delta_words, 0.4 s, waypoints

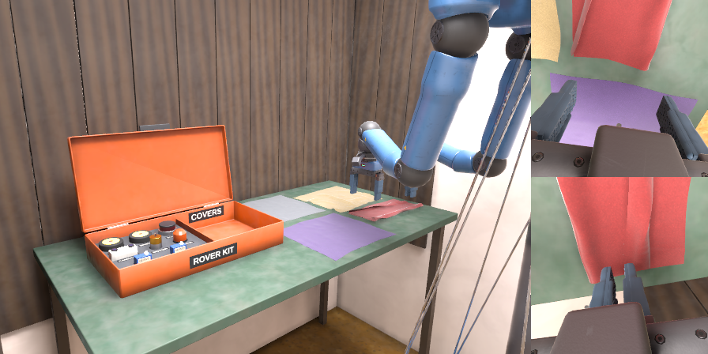R 599 443 1529, -1 100 1, -64 -1 77, 13. L 364 390 1347, 0 100 1, 63 1 -77, 94. Base. Camera 492, 0 24 97, 100 -1 0

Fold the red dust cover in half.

R down 21 tipaway 0 L right 0 B500500500
